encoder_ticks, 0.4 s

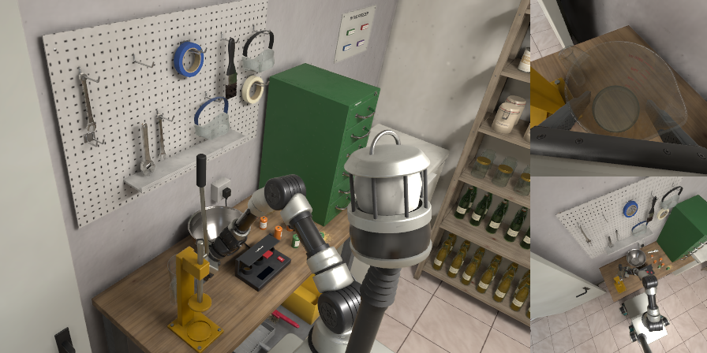R joints 17 56 10 99 75 27 47, 624 56 58, 39 49 -78, 78 -62 0, 114. Torso joints 320. Camera -279 794 1319, 51 -66 -55, -75 -66 9
2242,2681,2166,3170,2904,2356,2581,114,320

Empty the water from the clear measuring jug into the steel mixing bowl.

2231,2636,2150,3186,2877,2375,2629,110,320
